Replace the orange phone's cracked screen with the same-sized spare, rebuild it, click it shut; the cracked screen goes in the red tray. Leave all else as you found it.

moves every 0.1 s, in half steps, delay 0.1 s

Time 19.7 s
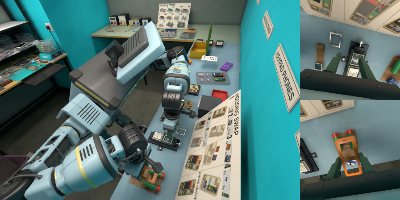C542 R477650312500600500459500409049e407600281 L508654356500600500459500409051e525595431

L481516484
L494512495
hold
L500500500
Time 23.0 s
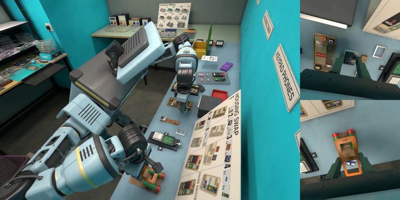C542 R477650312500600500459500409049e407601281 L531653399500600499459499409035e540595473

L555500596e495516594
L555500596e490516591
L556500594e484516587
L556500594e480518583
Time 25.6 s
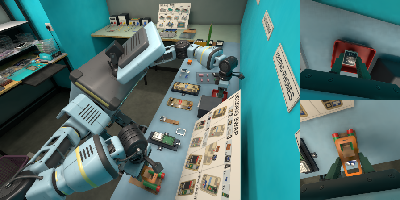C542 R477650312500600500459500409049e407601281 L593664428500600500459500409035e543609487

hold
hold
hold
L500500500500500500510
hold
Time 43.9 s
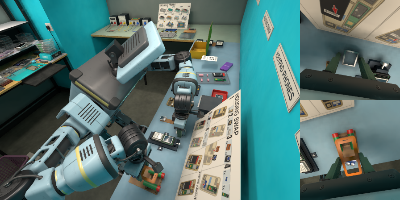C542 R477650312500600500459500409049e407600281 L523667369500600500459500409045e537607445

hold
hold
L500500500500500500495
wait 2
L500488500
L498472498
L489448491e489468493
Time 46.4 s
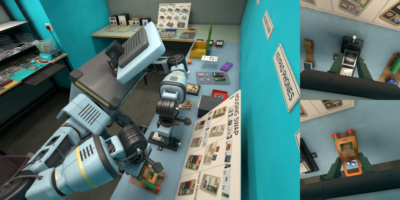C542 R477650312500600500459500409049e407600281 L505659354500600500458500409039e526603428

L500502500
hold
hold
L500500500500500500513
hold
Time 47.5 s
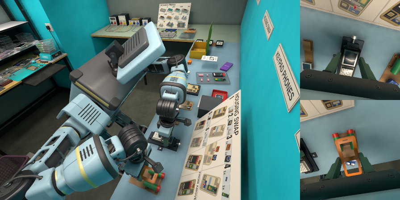C542 R477650312500600500459500409049e407600281 L505659354500600500458500409052e526603428

R505500511 L506452521
R512500525 L512444543
R524500546 L519462572
R534498565 L526486593
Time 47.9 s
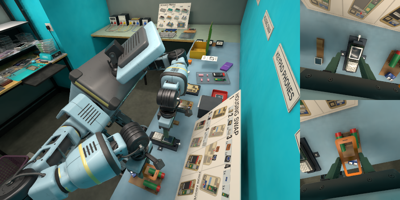C542 R480650317500600500459500409049e412597282 L508649363500600500458500409052e530597437

R541498580e575466519 L527498603e543490598
R542500586e582468524 L527500603
R542500590502498498500 L527500603
R544498588 L527500601
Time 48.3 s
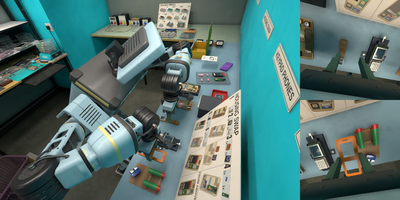C542 R489650336500600500460500408049e429589287 L514648385500600500458500409052e538596459

R544500588 L525500597
R542504584e582476548 L522500586
R534516567e569492538 L516500564
R522530546e552506527 L510500539
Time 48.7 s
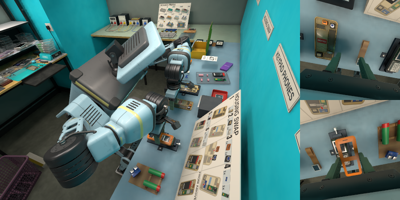C542 R498651353500600500460500408049e446583297 L518648404500600500458500409052e541598477

R512534523 L505500516
R505530509
R500516502
hold
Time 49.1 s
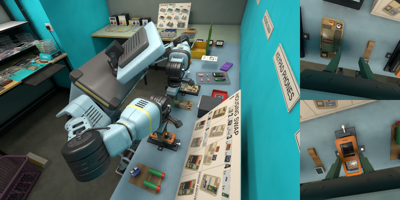C542 R499657356500600500460500408049e451585299 L519648406500600500458500409052e541598480

R500500498
hold
hold
hold
R500506500
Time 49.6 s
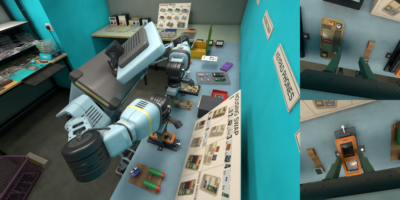C542 R499657356501600500460500408049e451585298 L519648406500600500458500409052e541598479

R500512502
R500514502
R500512500
R500512498e504512496
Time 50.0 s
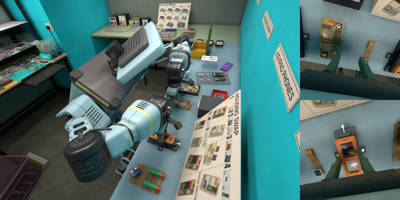C542 R499660356501600500460500408049e451586298 L519648406500600500458500409052e541598479

R500510500e507518495
R500506500
hold
hold
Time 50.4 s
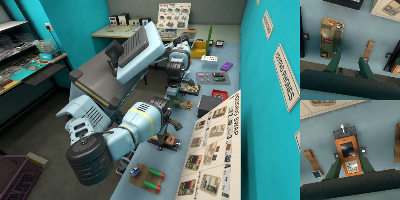C542 R499661356501600500460500408049e452588298 L519648406500600500458500409052e541598479

R500508500
R500514500
R500520500
R500524500
hold
R500524500
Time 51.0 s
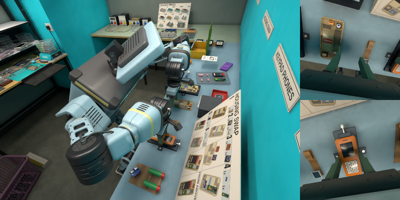C542 R499661356501600500460500408049e452588298 L519648406500600500458500409052e541598479

hold
hold
R500518500
R500510500
R500504500
R500500500
R500498500
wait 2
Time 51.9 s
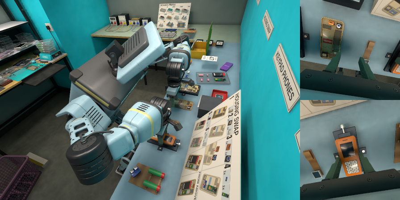C542 R499661356501600500460500408049e452588298 L519648406500600500458500409052e541598480

R500498500500500500521
hold
hold
hold
hold
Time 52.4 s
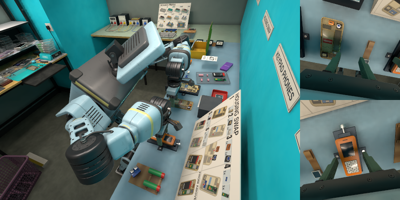C542 R499661356501600500460500408070e452588298 L519648406500600500458500409052e541598480

hold
R500488500
R498472498
R495450493e480486496
R490434483e469482491
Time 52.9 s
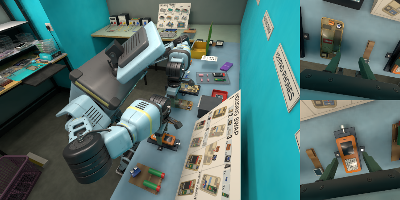C542 R499655356501600500460500408070e450586298 L519649406500600500458500409052e541598479

R476440458e448490477
R462458434e427502463
R451480419e418520456
R450490415e412528456
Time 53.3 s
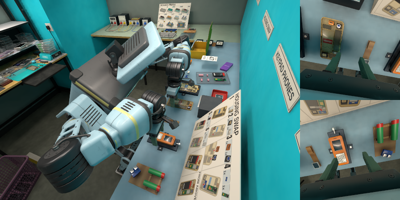C542 R493645345501600500460501408070e440585293 L519649406500600500458500409052e541598480

R450494415e413534462
R451494417e415536468
R455496422e424536477
R460496430498500502500e433534482
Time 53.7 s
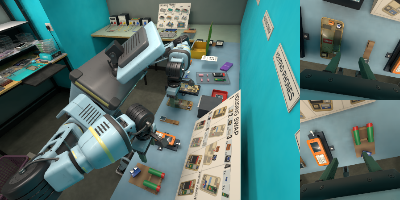C542 R481644325501600501460501408070e416594283 L519648406500600500458500409052e541598480

R471498449
R481498468
R491498485
hold
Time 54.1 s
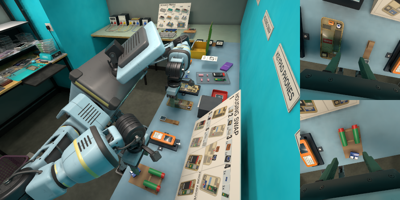C542 R476643317500600500460500408070e409598281 L519648406500600500458500409052e541598480

hold
hold
hold
hold
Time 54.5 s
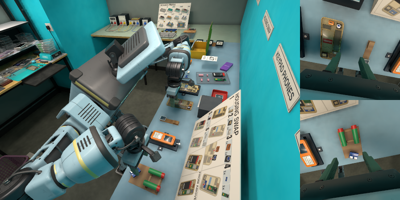C542 R476643317500600500460500408070e409598281 L519648406500600500458500409052e541598480

hold
hold
hold
hold
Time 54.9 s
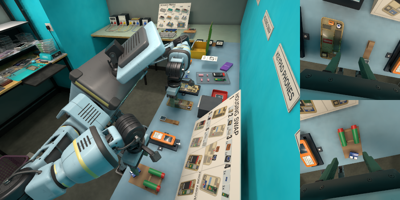C542 R476643317500600500460500408070e409598281 L519648406500600500458500409052e541598479

done
